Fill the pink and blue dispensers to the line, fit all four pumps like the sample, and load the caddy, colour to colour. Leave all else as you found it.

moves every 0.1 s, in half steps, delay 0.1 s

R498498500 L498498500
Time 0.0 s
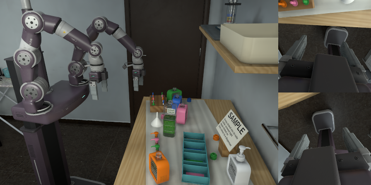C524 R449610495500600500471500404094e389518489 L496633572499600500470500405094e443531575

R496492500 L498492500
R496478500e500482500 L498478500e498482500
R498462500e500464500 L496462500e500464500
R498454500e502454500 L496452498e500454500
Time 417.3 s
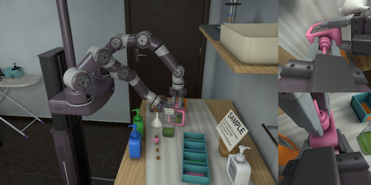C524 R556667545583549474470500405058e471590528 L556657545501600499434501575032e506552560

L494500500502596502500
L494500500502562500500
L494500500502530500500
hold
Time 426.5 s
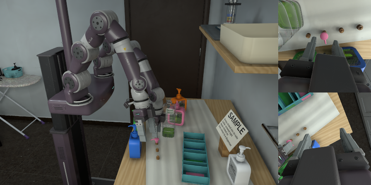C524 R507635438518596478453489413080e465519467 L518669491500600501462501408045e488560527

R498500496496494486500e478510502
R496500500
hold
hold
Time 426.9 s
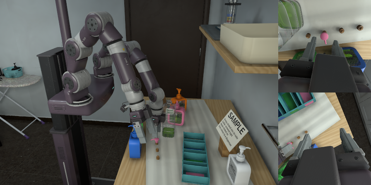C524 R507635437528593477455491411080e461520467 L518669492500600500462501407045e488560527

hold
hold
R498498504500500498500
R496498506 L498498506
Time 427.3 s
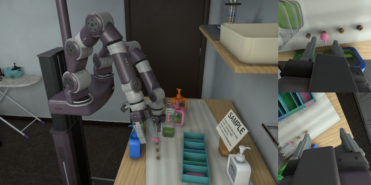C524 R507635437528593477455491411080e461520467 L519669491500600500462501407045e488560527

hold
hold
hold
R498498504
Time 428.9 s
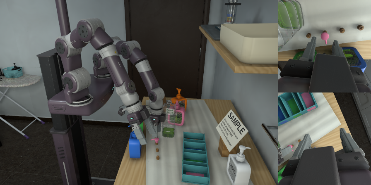C524 R507635435540588475456494410080e450527471 L518669492500600500462501407045e488560527

R498498496496494486500e486510500
R500498492494496482500e496504492
R500496486492496480500e500502484
R498496482491494476500
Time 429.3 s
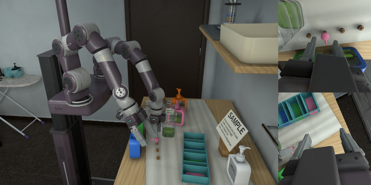C524 R508636434550583475459497409080e446531472 L519669492500600501462501407045e488560527

R498496480489490468500
R498496482489490464500
R498494482491490464500
R498496482491490464500
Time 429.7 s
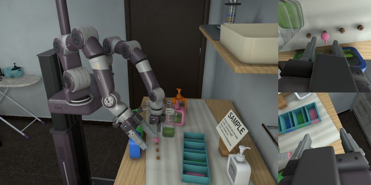C524 R508635430567569473464498407080e445534468 L519669492500600500462501407045e488560527

R498496484491490464500
R498496492493494476500
hold
hold
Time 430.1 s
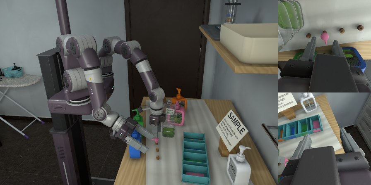C524 R508635426583550474470500404080e444541461 L519669492500600500462501407045e488560527

hold
hold
hold
R500498500
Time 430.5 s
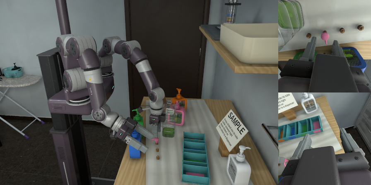C524 R508635426583550474470500405080e444542461 L519669492500600500462500407045e488560527

hold
hold
hold
hold
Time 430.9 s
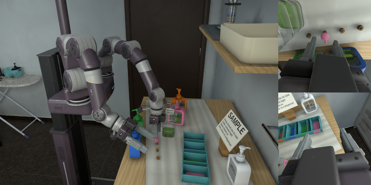C524 R508635426583550474470500405080e444542461 L519669492500600500462501407045e488560527

hold
hold
L500518502
L502538502
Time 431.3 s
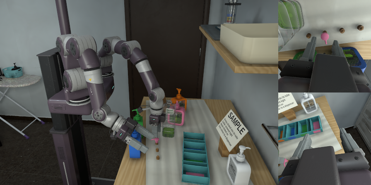C524 R508635426583550474470500405080e444542461 L519669492500600500462501407045e488560527

L502544502
L502538502
L500528502
L498520502
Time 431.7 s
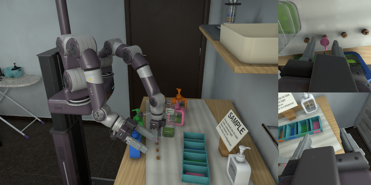C524 R508635426583550474470500405080e444542461 L519678492500600501462501407045e489567526

L498512502
L498506502
hold
hold
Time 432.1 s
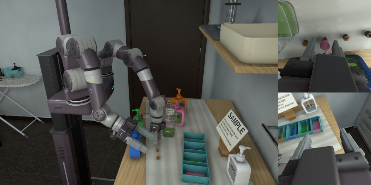C524 R508635426583550474470500405080e444542461 L519681492500600501462501407045e490569525

L498498502500500500460
L498498502500500500460
L498498502500500500460
L500500502500500500490
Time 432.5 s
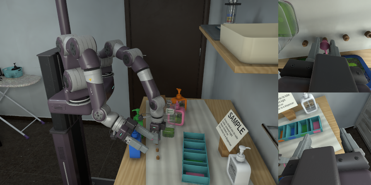C524 R508635426583550474470500405080e444542461 L519681492500600501462501407025e490569525

L500500502500500500490
L500498502498500500490
hold
hold
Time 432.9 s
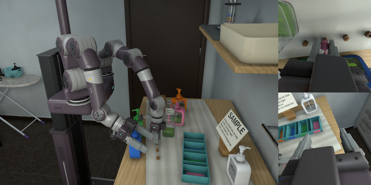C524 R508635426583550474470500405080e444542461 L519681492500600500462500407024e490570525

hold
hold
hold
hold
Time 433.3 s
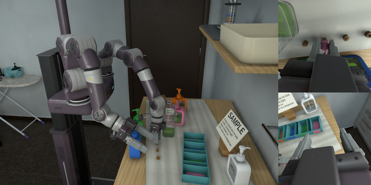C524 R508635426583550474470500405080e444542461 L519681492500600500462500407024e490569525

hold
hold
hold
hold
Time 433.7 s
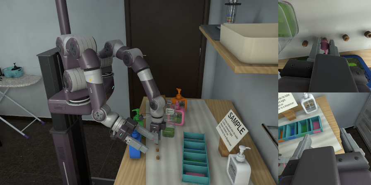C524 R508635426583550474470500405080e444542461 L519681492500600500462500407024e490569525

hold
hold
hold
hold
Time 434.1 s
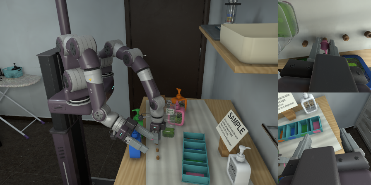C524 R508635426583550474470500405080e444542461 L519681492500600500462500407024e490569525

hold
hold
hold
hold
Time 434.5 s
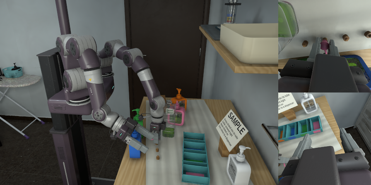C524 R508635426583550474470500405080e444542461 L519681492500600500462500407024e490569525

hold
hold
hold
hold
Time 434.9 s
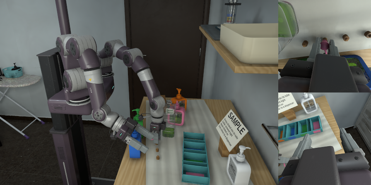C524 R508635426583550474470500405080e444542461 L519681492500600500462500407024e490569525

hold
hold
hold
hold
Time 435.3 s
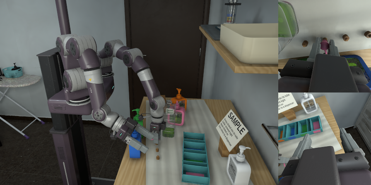C524 R508635426583550474470500405080e444542461 L519681492500600500462500407024e490569525

hold
hold
hold
hold
